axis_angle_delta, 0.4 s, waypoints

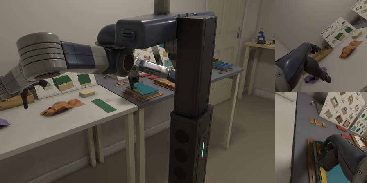R 459 -320 38, 4 -4 -100, 69 -72 5, 8, tips 18 31 106, 18 62 109, 6 45 63, -10 42 56, -22 41 51. L 473 362 223, 47 -28 -84, -72 43 -55, 96, tips 15 12 123, 21 -106 124, 4 -106 125, -13 -107 122, -28 -104 102. Base. Camera -441 760 583, 57 -73 -38, -79 -61 -2

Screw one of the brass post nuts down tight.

right position: 0.0 -0.1 0.2; rotation: -0.79 0.60 -0.08 0.1; gripper: 0.0; thumb: 0.0 0.3 -0.2; index: 0.1 -0.7 -0.3; middle: 0.0 0.0 0.1; ring: 0.0 0.0 0.0; little: 0.0 0.0 0.0
left position: -0.1 0.0 0.1; rotation: -0.40 -0.90 -0.17 0.1; thumb: 0.0 0.0 0.0
base: 0.0 0.0 0.0
